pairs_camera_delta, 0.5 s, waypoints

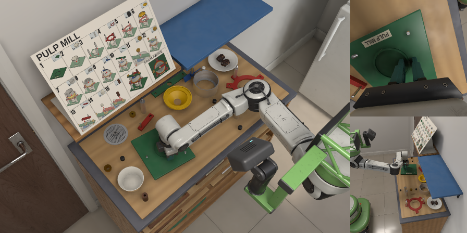R -26 160 1459, 0 53 85, 36 79 -50, 22. Base. Camera 1359, 0 -53 -85

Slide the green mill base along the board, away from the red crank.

position x=+0 y=+1 z=+0 rotation rx=+0.0 ry=-0.1 rz=+0.0 grip=-22 | base forward=+0 left=+0 turn_left=+0.0
